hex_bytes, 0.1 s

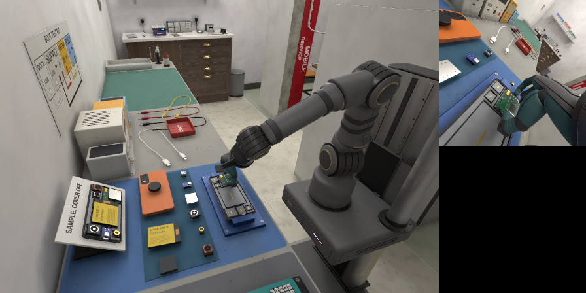R 29 475 560, -3 100 -1, -31 0 95, 25, tips 14 13 91, 14 64 92, 6 38 54. Base. Camera 503, 1 54 84, 100 -1 0

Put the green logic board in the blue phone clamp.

80080080080B80E7FFE13800800800800800800800800800800800800
